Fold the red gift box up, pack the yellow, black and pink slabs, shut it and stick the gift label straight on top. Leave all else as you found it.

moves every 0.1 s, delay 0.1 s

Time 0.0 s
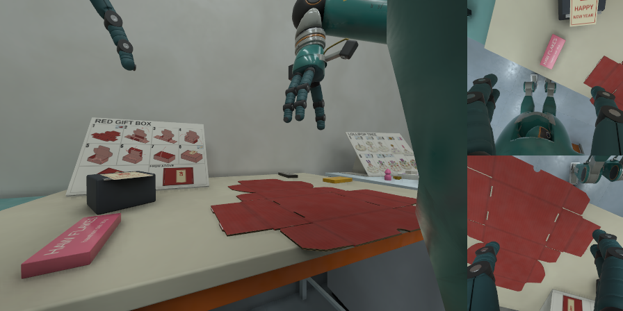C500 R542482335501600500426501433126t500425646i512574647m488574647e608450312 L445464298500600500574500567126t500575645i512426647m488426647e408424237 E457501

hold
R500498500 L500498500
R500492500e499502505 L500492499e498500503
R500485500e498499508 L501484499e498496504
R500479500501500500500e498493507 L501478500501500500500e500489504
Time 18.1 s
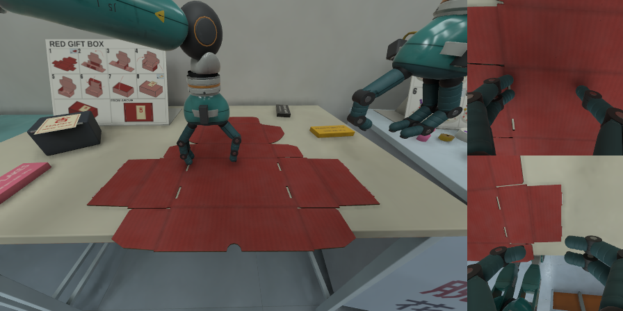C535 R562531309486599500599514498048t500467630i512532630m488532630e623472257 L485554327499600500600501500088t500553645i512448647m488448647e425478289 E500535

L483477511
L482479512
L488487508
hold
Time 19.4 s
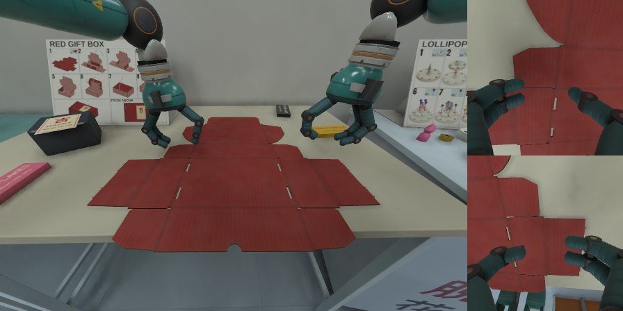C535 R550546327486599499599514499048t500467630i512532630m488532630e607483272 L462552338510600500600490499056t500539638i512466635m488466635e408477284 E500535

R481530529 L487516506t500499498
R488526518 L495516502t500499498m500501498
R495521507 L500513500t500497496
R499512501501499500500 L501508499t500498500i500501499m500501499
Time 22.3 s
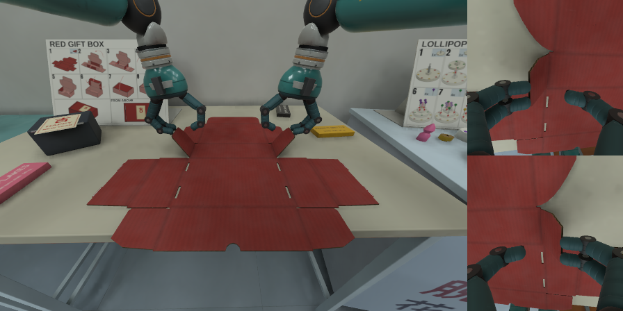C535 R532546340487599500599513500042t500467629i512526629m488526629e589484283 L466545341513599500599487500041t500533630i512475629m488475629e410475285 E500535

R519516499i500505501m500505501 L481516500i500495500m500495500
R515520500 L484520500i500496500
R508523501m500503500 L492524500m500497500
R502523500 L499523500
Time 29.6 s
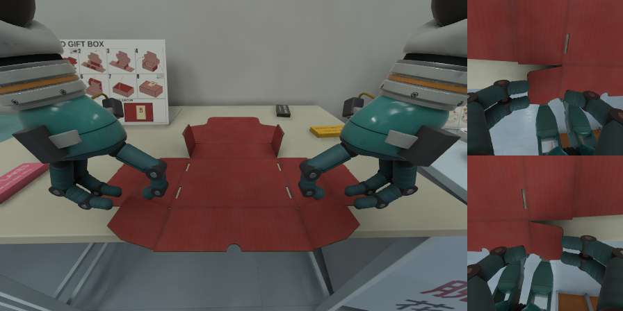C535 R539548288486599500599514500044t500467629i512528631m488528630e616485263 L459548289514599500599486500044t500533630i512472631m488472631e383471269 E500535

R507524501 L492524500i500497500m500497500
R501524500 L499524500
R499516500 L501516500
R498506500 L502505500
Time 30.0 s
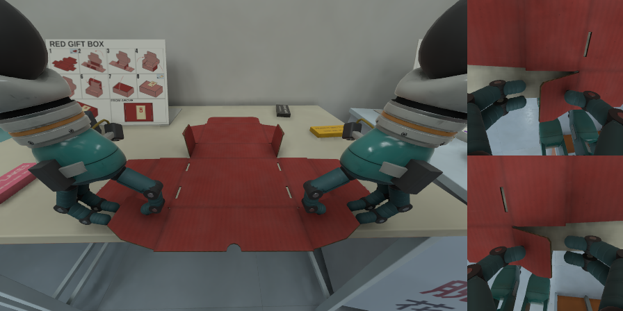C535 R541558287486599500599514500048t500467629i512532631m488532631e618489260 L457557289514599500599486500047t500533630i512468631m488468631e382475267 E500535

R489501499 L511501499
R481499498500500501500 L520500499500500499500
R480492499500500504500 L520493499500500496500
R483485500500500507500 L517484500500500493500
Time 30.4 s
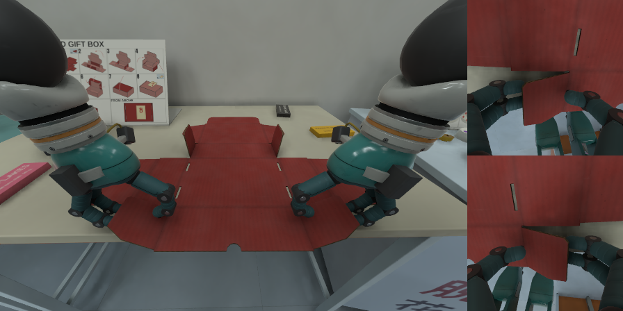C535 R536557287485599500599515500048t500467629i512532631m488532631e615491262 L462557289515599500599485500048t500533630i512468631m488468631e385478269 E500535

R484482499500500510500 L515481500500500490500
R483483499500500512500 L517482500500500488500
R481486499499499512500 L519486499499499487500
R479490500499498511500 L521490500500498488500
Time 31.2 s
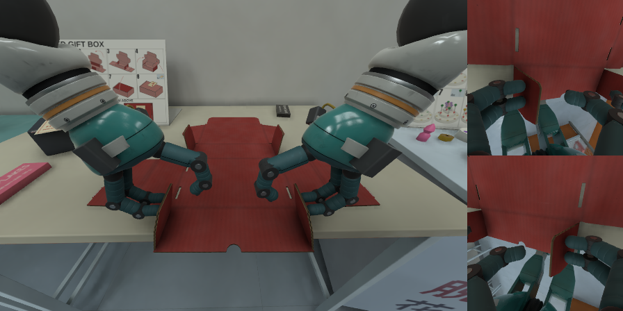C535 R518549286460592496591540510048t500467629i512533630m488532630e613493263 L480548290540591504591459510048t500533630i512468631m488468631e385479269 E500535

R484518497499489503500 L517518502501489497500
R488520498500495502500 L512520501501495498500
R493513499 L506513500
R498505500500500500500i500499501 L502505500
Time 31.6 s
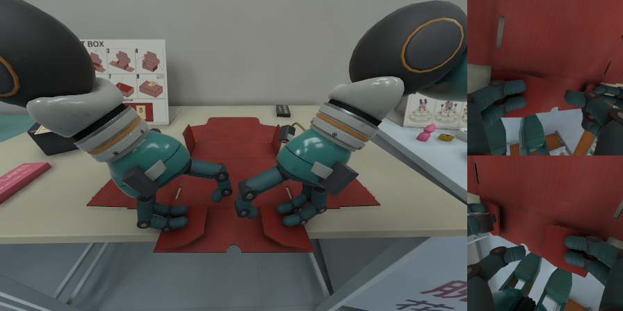C535 R512556285458590490587544522048t500467629i512532630m488532630e607498266 L486556291542590510587456521048t500533630i512468631m488468630e390487271 E500535

hold
R501499500 L499499500
R506489501500503499500 L494489499500503501500
R512478502500507498500 L488478499500507502500
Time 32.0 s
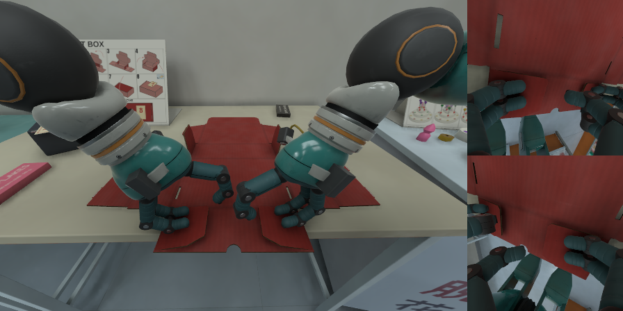C535 R512556285458590490588543521047t500467629i512531631m488532630e606499266 L486555290542590510588457521047t500533630i512468631m488469630e390488271 E500535

R518478503500512498500 L483477498500511502500
R522486503500514497500i500501500 L478486496499513503500
R527495503500512494500 L472495497499512506500
R529500506500509492500 L471500501499510508500
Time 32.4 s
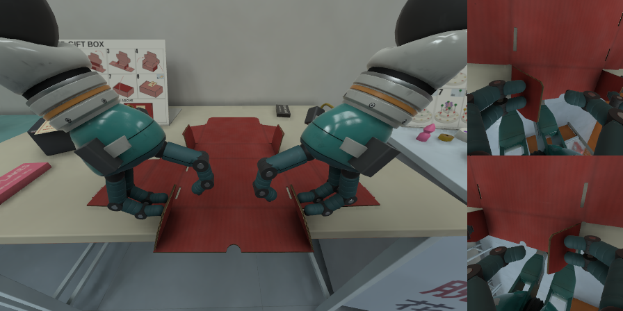C535 R520548287461592497592539506048t500467629i512532631m488532630e612493263 L478547289539592503592461506048t500533630i512468631m488468631e385479269 E500535

R520502519501505490500 L480502517499506511500e506487507
R509502535501502487500 L491503534500502513500e521491520
R502502544500500486500 L497503543500500514500
R504504542500500487500 L495505542500500513500
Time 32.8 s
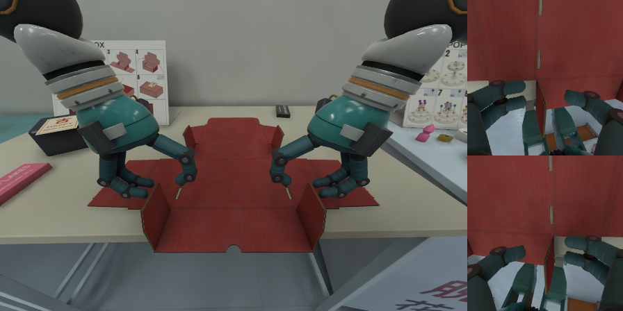C535 R528549297476597500597524500048t500467629i512532631m488532630e612489266 L470549298524597500597476500048t500533630i512468631m488468631e387474272 E500535

R519504530500500492500 L481504531500500508500
R535507518 L465507518
R544508512 L456508512501500501500
R544508512501500499500 L456509511
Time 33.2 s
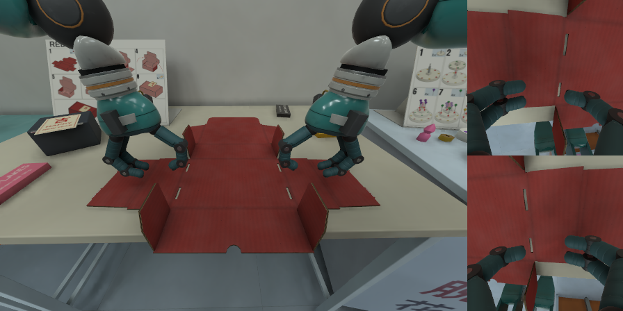C535 R538552309486599499599514500048t500467629i512532631m488532630e608487270 L459551310514599499599486500048t500533630i512468631m488468631e391473275 E500535

R544509512 L456509512
R543509512 L457510512
R539511511 L462511511
R531513509 L470513508
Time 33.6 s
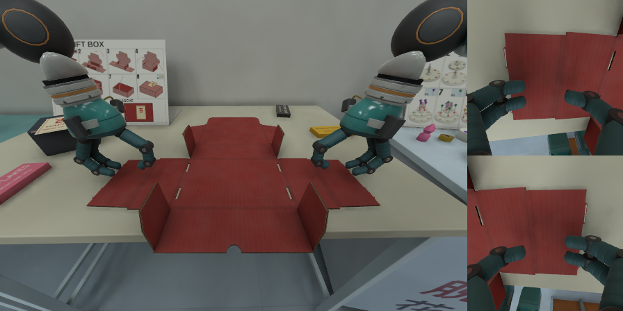C535 R557555314487599500599513500048t500467629i512532631m488532630e616485262 L441555315514599500599486500048t500533630i512468631m488468631e382473268 E500535

R517516504 L483515505e497503497
R505515502 L495515502e502504501
R500511500 L501510500e502504502
R498503500 L502505500
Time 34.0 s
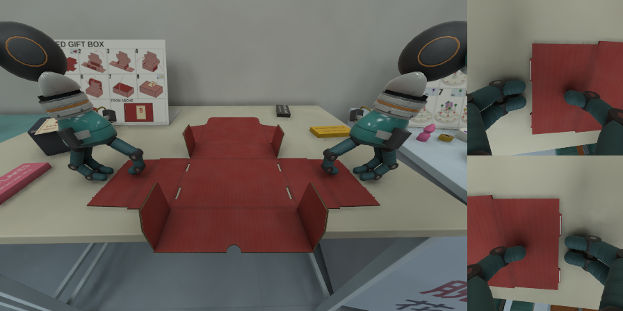C535 R563561316486599500599514500048t500467629i512532631m488532630e618487260 L435560317514599500599486500047t500533630i512468630m488469630e381475266 E500535

R495503499 L505504500
R491503500m500501501 L509504500i500499501m500499501
R488503500 L512504499
R488503499500500501500i500501501 L511504499i500499502m500499502
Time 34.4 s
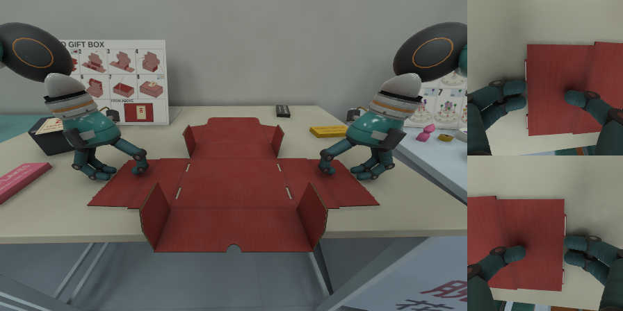C535 R561561316487599500599513500048t500467629i512532630m488532630e617487261 L436561317513599500599487500047t500533630i512468630m488468630e382475267 E500535

Rm500500502 L509504499m500499502
R493503499i500498501
Li500504502
Ri500496501m500496501
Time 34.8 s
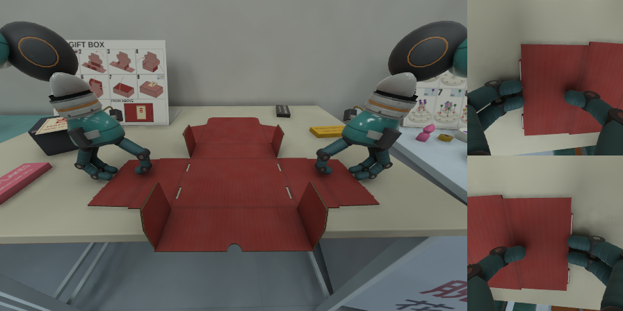C535 R560561316488599501599512500051t500467630i512536631m488535630e617487262 L438560318512599500599488500051t500533630i512464630m488466630e383475268 E500535

R495503499i500495501m500495501 L505504499i500505502
R495499499i500494500 L505500499i500506502m500502502
R494494499499500501500m500494501 L506495499499500499500i500507502
R492487500500500496500i500493499m500493500 L508489499500500503500i500508501m500503501
R490481500501500491500 L510483499500501508500i500510499m500504500
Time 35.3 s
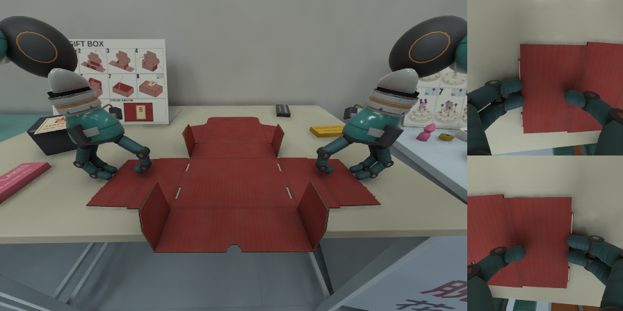C535 R560559315489599499599511499051t500467629i512535632m488535632e617486262 L438559317511599500599489501052t500533630i512463633m488465633e383474268 E500535

R485480500500500487500i500492499m500492499 L514480499500501513500i500511497m500505498
R482484499500500484500i500491498m500491498 L518483499499501516500i500513496m500506498
R479486500500499483500 L521486499499501517500i500514495m500507497
R476489499500499483500i500490497m500489497 L524489499500501518500i500515495m500508497
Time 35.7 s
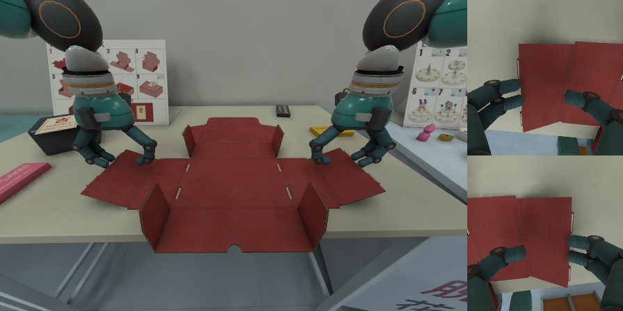C535 R557552316507600500600493499052t500467630i512536632m488536633e610483269 L441552317493600500600507500053t500533630i512461634m488464633e389470274 E500535

R473492500500500483500i500489496m500488496 L527492499500501518500i500517494m500508496
R473496500500500484500i500488496 L527496499499501516500t500501501i500517495m500508497
R481501500500499490500m500488497 L520501499499501510500i500518495m500508497
R493504500500499498500m500489498 L508504499499500502500i500518495m500501500
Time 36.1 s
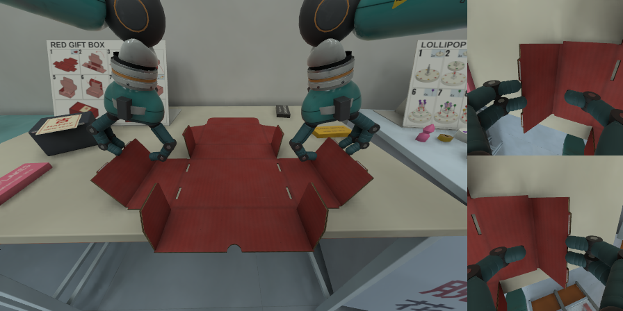C535 R548547316535594500594465499048t500467629i512532629m488533630e595481280 L449546317465594500594535500050t500533630i512463630m488471629e405469284 E500535

R509503500500500508500 L493503499499500491500i500518496m500497501
R521502500499500516500i500494500m500493500 L481502499499501484500t500499499i500517498m500496502
R527504500499500520500i500497501m500496500 L474504499499501481500m500495502
R527505500500500520500i500499502m500498501 L474507499500500480500i500511499m500497501
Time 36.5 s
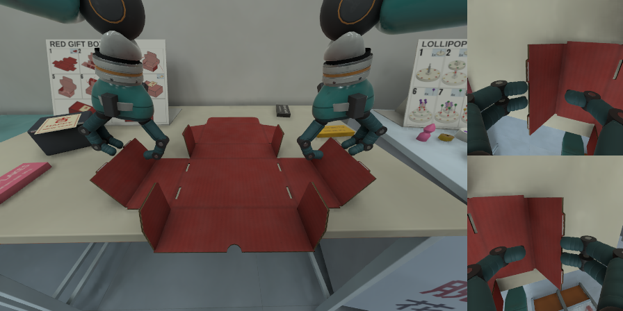C535 R553547315523597499597477500042t500467629i512525628m488526629e600481277 L444546317476597500597524500045t500534630i512473628m488470630e400468281 E500535

R526510500501500518500i500504502m500503501 L474512500500500481500i500504501
R523517500501500517500i500506501m500506502 L477517501500500482500i500491503
R514525500500500516500i500506501m500506501 L486524500500500484500i500488504e480509479
R505527501500500514500m500505501 L495527500501500486500i500489502
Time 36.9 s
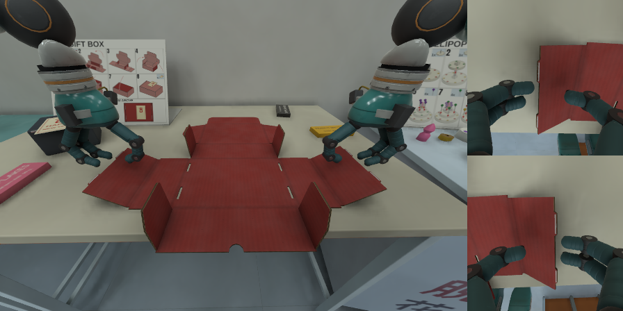C535 R563553315497600500600503500044t500467630i512529630m488528630e616481264 L435552317503600500600497500044t500533630i512476629m488468631e384470269 E500535

R501518500500500508500 L500518501501500491500i500494501
R499508499500500503500 L502508500
R490501500500500502500 L510500500500500498500
R481499500500500503500 L519498499499500497500
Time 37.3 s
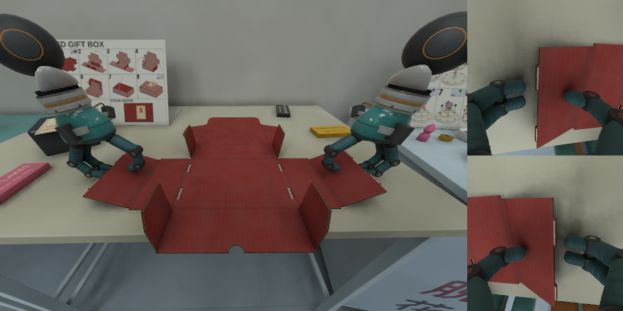C535 R563559315486599500599514500047t500467629i512531631m488532631e619485260 L435558317514599500599486500048t500533630i512469631m488468631e381474266 E500535

R478493500500500503500 L522493499
R479487499 L520487500500500499500
R481484499 L519484500
R481484500 L519484499
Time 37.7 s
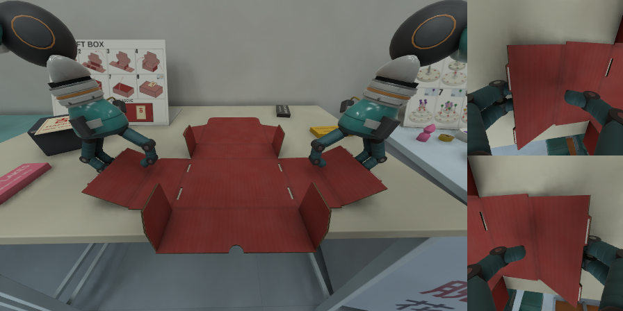C535 R554555315483599500599517500048t500467629i512532631m488532631e616486262 L444554317517599500599483500048t500533630i512468631m488468631e383474268 E500535

R481484500 L519484499
R480484500 L519484500
R481484499 L520484500m500501500
R480484500 L519484500
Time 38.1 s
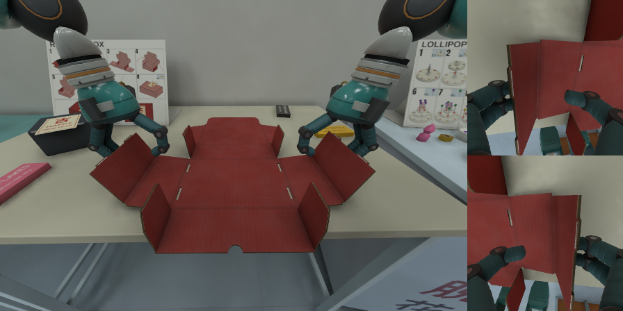C535 R546548315483599500599517500049t500467629i512533631m488533631e613484266 L452547317517599500599483500049t500533630i512467631m488467631e386471271 E500535

R480484500i500499499 L520484500
R479485500m500498499 L520486500
R479487499 L522487500m500502500
R478489499 L522488500
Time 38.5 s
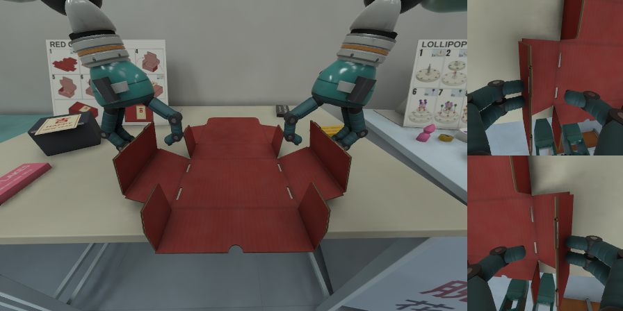C535 R537541315483599500599517500049t500467629i512533631m488533631e608482271 L461541317517599500599483500049t500533630i512467631m488467631e390469275 E500535

R477490499 L523490500i500502500
R478492500i500499500m500498500 L522492500
R486496500 L514496500i500502499e510496507
R498500500i500499500 L502500500i500502499m500502499
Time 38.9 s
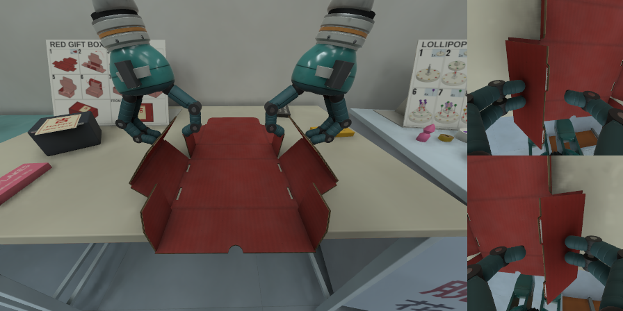C535 R528537315483599500599517500048t500467629i512532630m488532630e602481276 L470536317517599500599483500048t500533630i512468631m488468631e396468279 E500535

R517504500e513496493 L483504500
R533506501 L467506500
R541507501 L459507500m500501500
R542506500 L458506500
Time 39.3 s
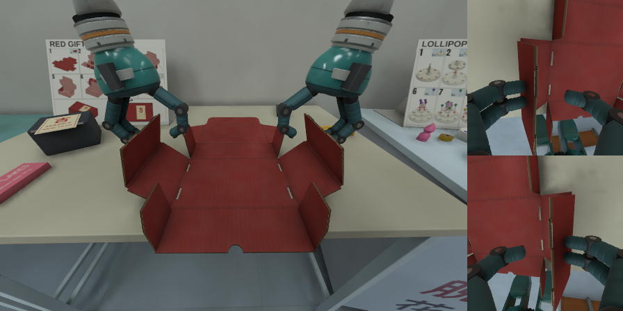C535 R537538315483599500599517500047t500467629i512532630m488532630e606480273 L461537317517599500599483500047t500533630i512469630m488469630e392467276 E500535

R542501500 L459501500m500500501
R536493500m500500501 L464493500i500499501m500499501
R514481500m500501500 L486482500
R489477501499500499500 L510478499501500501500
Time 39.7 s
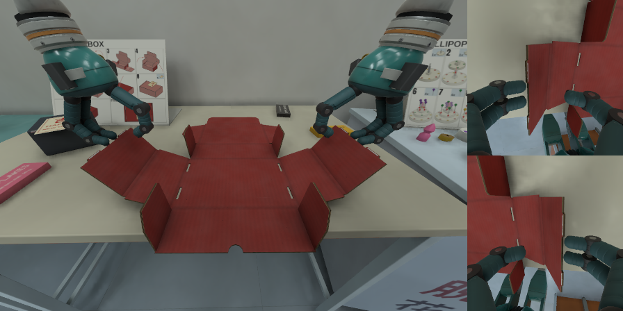C535 R553537315483598500598517500047t500467629i512532630m488531631e617477264 L445536317517598500598483500047t500533630i512469630m488469631e382465268 E500535

R469494505495500497500 L530494492509499504500
R458517510491499495500 L540517482517498507500
R456528515489499494500 L543528475521498508500
R460527520490499494500 L540527472522499507500
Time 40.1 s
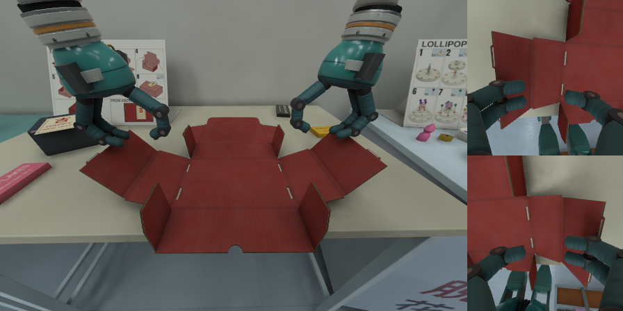C535 R539537318487599491599513499048t500467629i512532630m488532630e607478273 L458537312510598517599490499048t500533630i512468631m488468631e385464271 E500535

R474524527492500495500i500501500 L528524467521499506500
R486519533493500496500 L515520464518499504500e518526510
R494515535495500497500 L507515465515499503500
R497513532496500497500 L503514468512499503500
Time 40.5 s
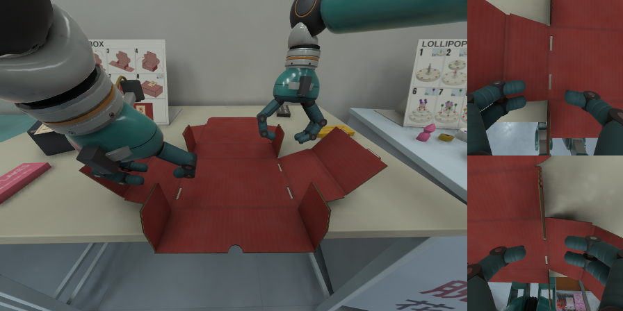C535 R529547330494597478600506499048t500467629i512532630m488532630e583483285 L468546299503589545600498499048t500533630i512468631m488468631e394474277 E500535

R499510525497500498500 L502510476509499502500
R500505513 L501505488505499501500
hold
hold
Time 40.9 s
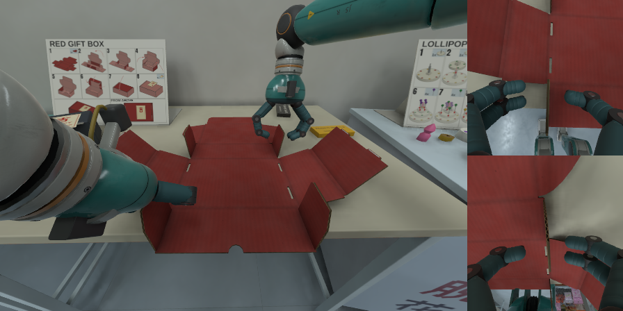C535 R529550338496596473600504498048t500467629i512532630m488532630e567482288 L469549291500584554600500500048t500533630i512468631m488468631e399484278 E500535

hold
Rt500504500i500495500m500495500 Lt500496500i500505500m500504500
hold
Rt500504500m500495500 Li500505500m500505500
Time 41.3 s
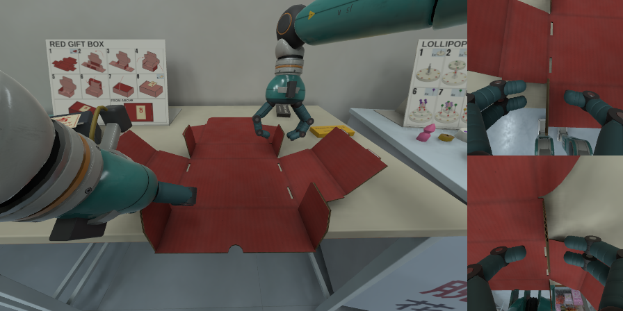C535 R529550338496597474600504499044t500469629i512530630m488530631e567482288 L469549291500584554600500500044t500531630i512470631m488470631e399484278 E500535

Rt500506500i500495500m500495500 Lt500494500i500505500m500505500
Ri500495500m500495500 Li500505500m500505500
Rm500495500 Li500505500m500505500
Rt500502500i500495500m500495500 Lt500498500i500505500m500505500
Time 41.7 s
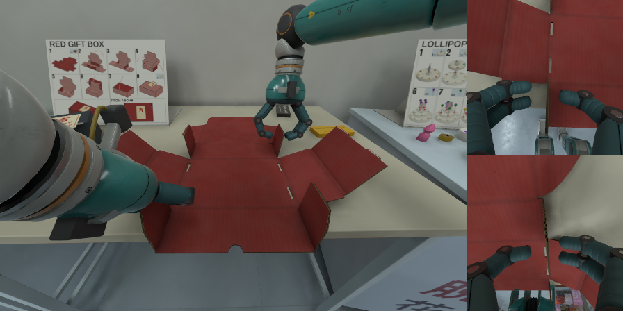C535 R529550338496597474600504499032t500475630i512524630m488524630e567482288 L469549291500584554600500500032t500525630i512476631m488476631e399484278 E500535

Rt500502500i500496500m500495500 Lt500498500i500505500m500505500
Rt500503500i500496500m500495500 Lt500497500i500505500m500505500
Rt500503500i500496500m500495500 Lt500496500i500505500m500505500
Rt500504500i500496500m500495500 Lt500496500i500505500m500505500
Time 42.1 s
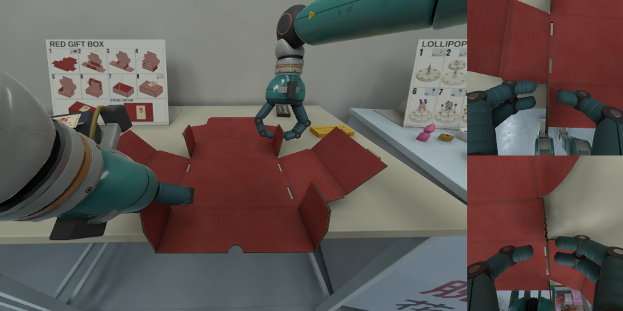C535 R529550338496597474600504499025t500477630i512520630m488518630e567482288 L469549291500584554600500500024t500523630i512482631m488482631e399484278 E500535

Rt500504499i500496500m500495500 Lt500496500i500505500m500505500
Rt500504499i500496500m500495500 Lt500496500i500505500m500505500
Rt500504500i500496500m500495500 Lt500496500i500505500m500505500
Rt500504500i500496500m500495500 Lt500496500i500505500m500505500
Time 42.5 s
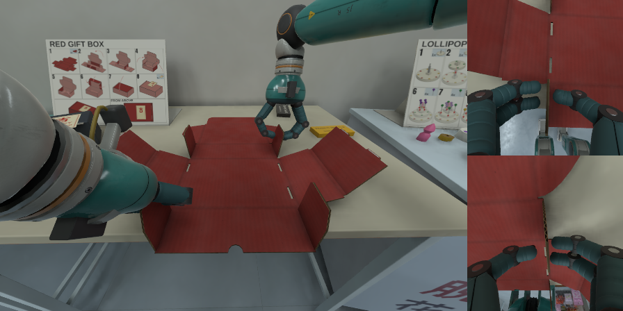C535 R529550338496597474600504498015t500482629i512515630m488513630e567482288 L469549291500584554600500500013t500518630i512488631m488487631e399484278 E500535

Rt500504500i500496500m500495500 Lt500495500i500505500m500505500
Rt500504500i500496500m500495500 Lt500495500i500505500m500505500
Rt500504500i500496500m500495500 Lt500495500i500505500m500505500
Rt500504500i500496500 Lt500495499
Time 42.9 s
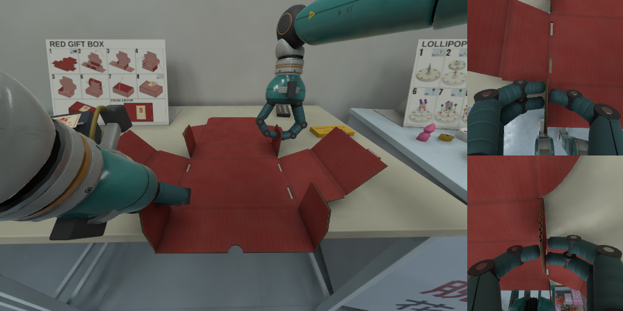C535 R529550338496597474600504499005t500486629i512511630m488507631e567482288 L469549291500584554600500500002t500513630i512493631m488493631e399484278 E500535

Rt500504500i500496501 Lt500498498i500502499m500502499
Rt500499500i500496501m500500499 L500500500t500493494i500507495m500506496
Rt500502498i500499499m500497498 Lt500487490i500511492m500510493
Rt500508494i500495496m500492495 Lt500486489i500512491m500511492
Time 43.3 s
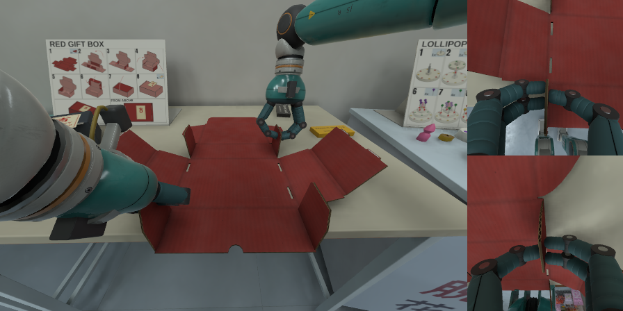C535 R529550338496597474600504499001t500488630i512506631m488506631e567482288 L469549291500584554600500500000t500511629i512495631m488496630e399484278 E500535

Rt500514491i500492493m500488493 Lt500485490i500513492m500511493
R501501500t500514490i500491493m500487492 L500501499
R502503499t500514491i500491494m500486492 L501503499i500512493
R502504498 L502504499
